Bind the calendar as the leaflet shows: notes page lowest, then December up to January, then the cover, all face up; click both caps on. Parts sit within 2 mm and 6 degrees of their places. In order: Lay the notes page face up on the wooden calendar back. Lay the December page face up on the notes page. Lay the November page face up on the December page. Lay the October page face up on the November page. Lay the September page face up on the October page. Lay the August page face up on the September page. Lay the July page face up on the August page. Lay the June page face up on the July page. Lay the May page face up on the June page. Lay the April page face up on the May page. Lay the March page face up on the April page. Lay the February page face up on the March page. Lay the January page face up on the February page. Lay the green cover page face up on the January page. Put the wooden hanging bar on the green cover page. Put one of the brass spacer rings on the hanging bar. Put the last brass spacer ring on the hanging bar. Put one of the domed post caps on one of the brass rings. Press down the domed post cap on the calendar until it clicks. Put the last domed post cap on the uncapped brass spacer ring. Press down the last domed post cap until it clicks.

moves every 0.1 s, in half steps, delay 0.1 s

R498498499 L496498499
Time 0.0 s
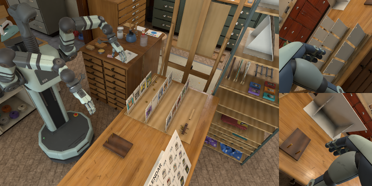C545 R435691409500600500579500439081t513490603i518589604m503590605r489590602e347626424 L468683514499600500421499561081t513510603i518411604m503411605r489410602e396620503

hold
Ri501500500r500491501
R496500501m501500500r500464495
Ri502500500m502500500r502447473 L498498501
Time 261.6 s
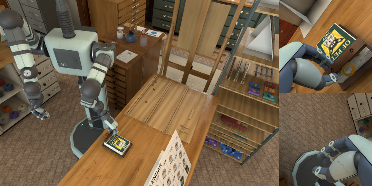C545 R383696392551586493415552511015t512525605i520552605m506552605r492534555e366585435 L466745403500600501413500550014t512474604i520448605m506448605r492469551e450641393

L499514502
L499512502
L499508502
L499504502
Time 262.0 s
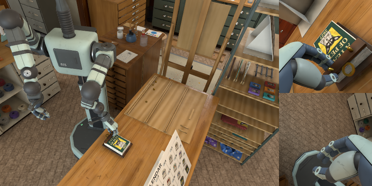C545 R383696392551586493415552511015t512525605i520552605m506552605r492534555e366585435 L466748403500600501413500550014t512474604i520448605m506448605r492469551e450644393

hold
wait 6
L499500502t501495499i500503499m500503499
Lt501500500i500501500m500501500
Lt500501500i500499500m500499500
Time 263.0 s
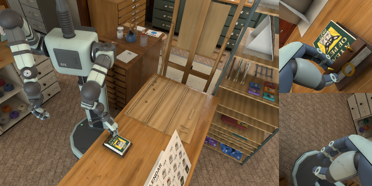C545 R383696392551586493415552511015t512525605i520552605m506552605r492534555e366585435 L466749403500600501413500550014t512475604i520448605m506448605r492469551e450645393

hold
Lt499500500i500498500m500498500
Lt500501500i500498500
Lt500505500i500494500m500495500
Lt500505500i500492500m500494500r500499502
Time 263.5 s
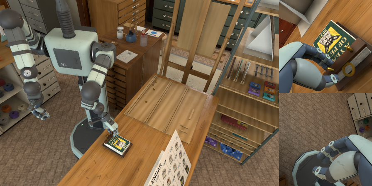C545 R383696392551586493415552511015t512525605i520552605m506552605r492534555e366585435 L466749403500600501413500550018t512477604i520446605m506446605r492469551e450645393

Lt500503500i500492500r500498503
Li500497500r500498503
Li500501500r500498503
hold
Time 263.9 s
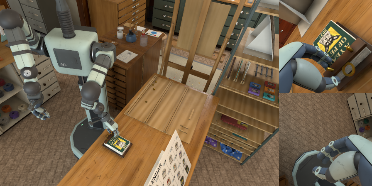C545 R383696392551586493415552511015t512525605i520552605m506552605r492534555e366585435 L466749403500600501413500550029t512481604i520439605m506441605r492468554e450645393

L499496502i500501500
L499494502
L499490502
L499484502
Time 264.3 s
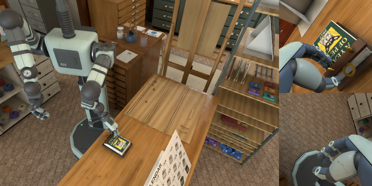C545 R383696392551586493415552511015t512525605i520552605m506552605r492534555e366585435 L466749403500600501413500550028t512481604i520440605m506440605r492466556e450644393

L499472502
L499458502
L499448504
L499442504
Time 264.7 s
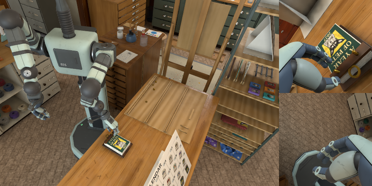C545 R383696392551586493415552511015t512525605i520552605m506552605r492534555e366585435 L466743403500600501413500550028t512481604i520440605m506440605r492466556e450639393

L499444502
L499454502
L499470504
L499486502
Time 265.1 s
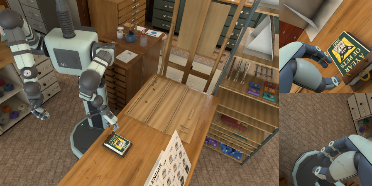C545 R383696392551586493415552511015t512525605i520552605m506552605r492534555e366585435 L466732403500600500413500550028t512481604i520440605m506440605r492466556e451628394

L499496502
hold
hold
Lt500501500i500498500
Lt500507501i499491502m499507497
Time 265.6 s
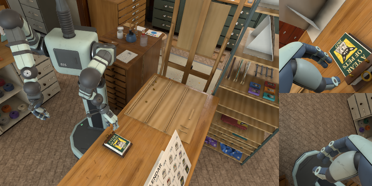C545 R383696392551586493415552511015t512525605i520552605m506552605r492534555e366585435 L466730403500600501413500550028t512481604i520440605m506440605r492466556e451626394

Lt500518501i496481501m498520481
Lt501525500i495476499m499521468
Lt501522498i495481497m500513467
Li496490497m501504480
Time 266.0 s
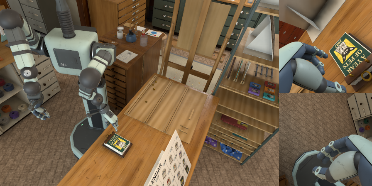C545 R383696392551586493415552511015t512525605i520552605m506552605r492534555e366585435 L466730403500600501413500550050t513502606i516417606m504462579r492466556e451626394

Lm501502491
Lm501501495
Lm500500496
L505500512500494500500t500497501i500503501
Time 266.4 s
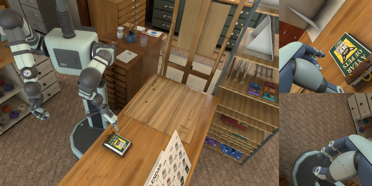C545 R383696392551586493415552511015t512525605i520552605m506552605r492534555e366585435 L466730403500600501413500550058t513510603i513414605m505464564r492466556e451626394

L518504527500486500500t500493501i500507497
L531510547500478500500t500491499i500509493
L542514567500470500500t500490493i500509488e517540492
L548514577500466500500t500490488i500508488
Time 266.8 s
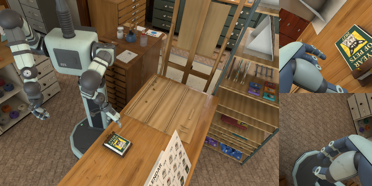C545 R383696392551586493415552511015t512525605i520552605m506552605r492534555e366585435 L471732410500600501408499539045t513501604i513425601m505463562r492466556e452629393

L552516580500464500500t500490488i501509493
L552516580500464500500t500490492i501510497
L552516580500464500500t500490496i500503499e550554497
L547518574500466500500t500492499i500503500e606570507
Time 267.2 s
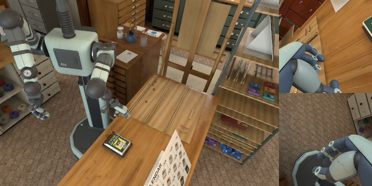C545 R383696392551586493415552511015t512525605i520552605m506552605r492534555e366585435 L482735427499600500401499514026t513488591i514436592m505463562r492466556e456640392

L542516567500470500500t500497500i500503500e652582527
L542514561500472500500t500499500e629562536
L546512568500470500500t500499500e594540537
L545510574500468500500t500502500e560520530
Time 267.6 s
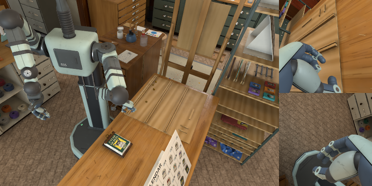C545 R384696392551586493415552511015t512525605i520552605m506552605r492534555e366585435 L492739440499600501400499491019t513483591i514439591m505463562r492466556e481655397

L547512581501464498500t500499499i500503499m500500499r500500499e542506519
L548514579501464498500t501499500i500499500m501500500r500499500e539498518
L550514577498464499500i500499500m500500501r500499500e566492532
L552514578500464500500m500500501r500500501
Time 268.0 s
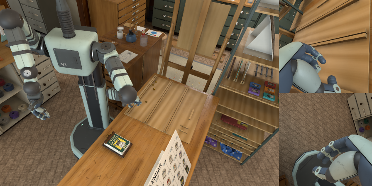C545 R383696392551585493415552511015t512525605i520552605m506552605r492534555e366585435 L502742457500600500406500465018t514482590i514440591m506463562r492466555e491658402

L552516580500464500500
L552516580500464500500
L550514579500464500500
L548514577500464500500
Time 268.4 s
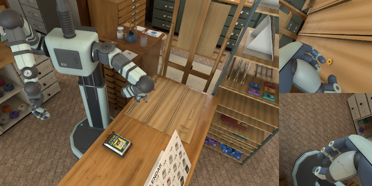C545 R384696392551586493415552511015t512525605i520552605m506552605r492534555e366585435 L513745473500600500419500442018t514482591i514439591m505463563r492466556e513654417

L537526563500470500500e558478594
L523540545499480502500
L512542524500490500500
L504534509
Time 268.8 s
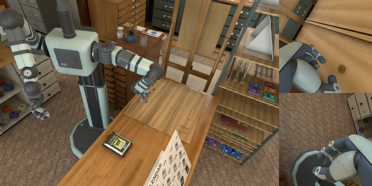C545 R383696393551586493415552511015t512525605i520552605m506552605r492534555e366585435 L521752485500600500431500427018t514482591i514439591m505463563r492466556e526649437

L499520502
hold
hold
hold
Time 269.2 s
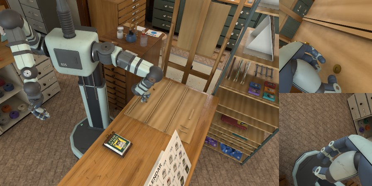C545 R383696392551586493415552511015t512525605i520552605m506552605r492534555e366585435 L521756485500600500432500427018t514482591i514439591m505463563r492466556e526653438

hold
L499502502
L502506501
L504510501499500502500
